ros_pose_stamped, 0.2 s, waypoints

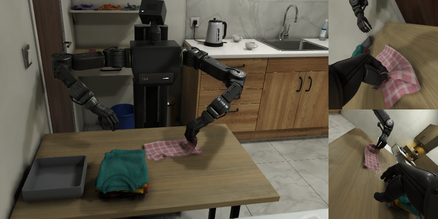R 525 -266 886, 6 13 -99, 37 92 14, 39, tips 12 14 104, 18 65 105, 3 65 105, -11 66 102, -24 68 92. L 549 98 814, 1 -12 -99, -6 99 -12, 0, tips 13 -39 101, 19 -46 106, 4 -46 105, -10 -40 102, -23 -42 92. Base. Camera 1656 -239 1489, -89 17 -42, 17 98 2
right_pose: {position: {x: 0.5250, y: -0.2656, z: 0.8864}, orientation: {x: 0.192, y: 0.979, z: 0.068, w: 0.015}}
right_gripper: {position: 0.0391}
right_thumb: {thumb_x: 0.0123, thumb_y: 0.0136, thumb_z: 0.1041}
right_index: {index_x: 0.0177, index_y: 0.0651, index_z: 0.1052}
right_middle: {middle_x: 0.0031, middle_y: 0.0655, middle_z: 0.1052}
right_ring: {ring_x: -0.0107, ring_y: 0.0659, ring_z: 0.1024}
right_little: {little_x: -0.0236, little_y: 0.0678, little_z: 0.0917}
left_pose: {position: {x: 0.5487, y: 0.0981, z: 0.8141}, orientation: {x: -0.028, y: 0.998, z: -0.060, w: 0.001}}
left_gripper: {position: 0.0000}
left_thumb: {thumb_x: 0.0127, thumb_y: -0.0394, thumb_z: 0.1013}
left_index: {index_x: 0.0189, index_y: -0.0464, index_z: 0.1057}
left_middle: {middle_x: 0.0039, middle_y: -0.0458, middle_z: 0.1046}
left_ring: {ring_x: -0.0105, ring_y: -0.0398, ring_z: 0.1024}
left_little: {little_x: -0.0228, little_y: -0.0417, little_z: 0.0918}
base: {forward: 0.0000, left: 0.0000, turn_left: 0.000}

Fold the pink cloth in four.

right_pose: {position: {x: 0.5250, y: -0.2655, z: 0.8865}, orientation: {x: 0.193, y: 0.979, z: 0.068, w: 0.015}}
right_gripper: {position: 0.0390}
right_thumb: {thumb_x: 0.0126, thumb_y: 0.0142, thumb_z: 0.1041}
right_index: {index_x: 0.0176, index_y: 0.0650, index_z: 0.1052}
right_middle: {middle_x: 0.0032, middle_y: 0.0652, middle_z: 0.1051}
right_ring: {ring_x: -0.0107, ring_y: 0.0654, ring_z: 0.1024}
right_little: {little_x: -0.0236, little_y: 0.0674, little_z: 0.0917}
left_pose: {position: {x: 0.5482, y: 0.1002, z: 0.8099}, orientation: {x: -0.028, y: 0.998, z: -0.058, w: 0.002}}
left_thumb: {thumb_x: 0.0165, thumb_y: -0.0611, thumb_z: 0.0884}
left_index: {index_x: 0.0163, index_y: -0.0285, index_z: 0.0971}
left_middle: {middle_x: 0.0040, middle_y: -0.0382, middle_z: 0.1006}
left_ring: {ring_x: -0.0105, ring_y: -0.0402, ring_z: 0.1023}
left_little: {little_x: -0.0227, little_y: -0.0421, little_z: 0.0918}
